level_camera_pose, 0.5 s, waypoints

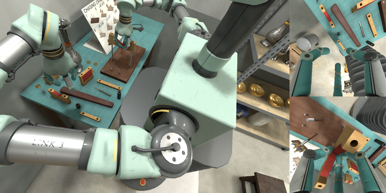R -30 535 684, -2 100 1, -34 0 -94, 12, tips 0 -22 146, 7 7 143, -6 7 143. L -219 481 340, 0 100 0, 39 0 92, 50, tips 0 33 147, 29 -16 147, -28 -16 147. Base. Camera 1522, 15 83 54, 98 -18 0
R493634421498600501466500406012t500500500i500500500m500500500 L445620335500600500539500592050t500500500i500500500m500500500 B500500500

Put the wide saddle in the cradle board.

R492655421498600501466501406000t500527485i499482494m501481494
